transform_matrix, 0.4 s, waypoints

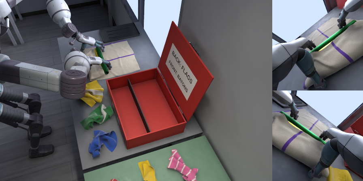R 639 -44 18, 5 1 -100, 99 10 5, 119, tips 22 -26 144, 30 143 145, 6 144 146. L 642 163 17, 6 1 -100, -99 9 -5, 119, tips 21 26 145, 30 -144 145, 6 -144 145. Base. Camera 527 -1238 1254, 20 59 -78, 95 -32 0
right matrix: -0.098 0.994 0.051 0.639 0.995 0.097 0.009 -0.044 0.004 0.052 -0.999 0.018; gripper: 0.119; thumb: 0.022 -0.026 0.144; index: 0.030 0.143 0.145; middle: 0.006 0.144 0.146
left matrix: -0.089 -0.994 0.055 0.642 -0.996 0.090 0.006 0.163 -0.011 -0.055 -0.998 0.017; gripper: 0.119; thumb: 0.021 0.026 0.145; index: 0.030 -0.144 0.145; middle: 0.006 -0.144 0.145
base: 0.000 0.000 0.000

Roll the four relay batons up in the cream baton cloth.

right matrix: -0.098 0.994 0.057 0.641 0.995 0.098 0.008 -0.044 0.002 0.058 -0.998 0.022; thumb: 0.022 -0.022 0.147; index: 0.030 0.138 0.149; middle: 0.006 0.138 0.150
left matrix: -0.089 -0.994 0.059 0.645 -0.996 0.089 0.005 0.164 -0.010 -0.058 -0.998 0.021; thumb: 0.021 0.023 0.147; index: 0.030 -0.137 0.150; middle: 0.006 -0.138 0.151
